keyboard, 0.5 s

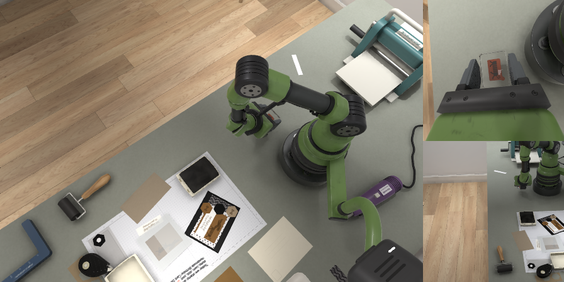R 196 801 436, 60 64 48, 62 0 -79, 53. Camera 870, 3 91 41, 100 -3 0

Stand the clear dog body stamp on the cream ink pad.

> a70 r7 s52 q34 x10
